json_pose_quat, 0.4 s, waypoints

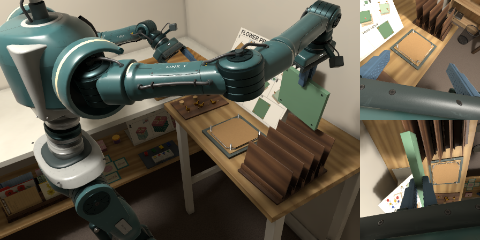R 577 -414 322, 17 18 -97, -98 15 -15, 12. L 461 -8 258, 25 -75 -61, -95 -32 -1, 110. Base. Camera -162 -833 793, 46 66 -60, 78 -62 -9
{"right": {"position": [0.577, -0.414, 0.322], "rotation": [0.125, -0.653, 0.747, 0.010], "gripper": 0.012}, "left": {"position": [0.461, -0.008, 0.258], "rotation": [0.254, 0.728, -0.527, 0.358], "gripper": 0.110}, "base": [0.000, 0.000, 0.000]}

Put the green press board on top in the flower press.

{"right": {"position": [0.560, -0.377, 0.325], "rotation": [0.261, -0.561, 0.762, 0.193], "gripper": 0.000}}
